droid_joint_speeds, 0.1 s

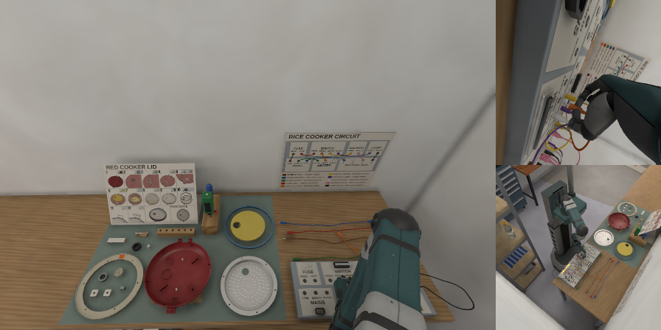R joints 24 85 130 -106 -75, 397 -182 65, 41 -82 -41, 90 45 0, 1, tips 18 35 107, 20 55 108, 6 46 62. Torso joints 800. Base. Camera 24 181 959, 74 8 -66, 10 -99 0

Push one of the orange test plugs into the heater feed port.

[-0.01, 0.09, -0.07, -0.07, -0.05, 1.00, 0.000, 0.000, 0.000, 0.000, 0.000, 0.000, 0.000, 0.000, 0.000, 0.000, 0.000, 0.000, 0.00]
